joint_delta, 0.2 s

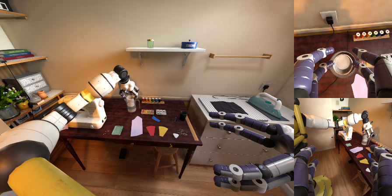R joints 33 34 -6 136 -77 80 -107, 461 -114 1126, 5 95 -32, 100 -4 4, 202, tips 29 -117 235, 29 116 235, -29 116 235, -29 -116 235. L joints 66 46 -46 84 -128 91 -54, 933 561 925, 46 10 -88, 21 -98 0, 67, tips 29 46 235, 29 -46 234, -29 -49 235, -29 49 235. Torso joints 558. Camera 153 35 1446, 79 34 -52, 39 -92 0

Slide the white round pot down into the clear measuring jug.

L501500500499500501500501t500500500m500524494r500476494
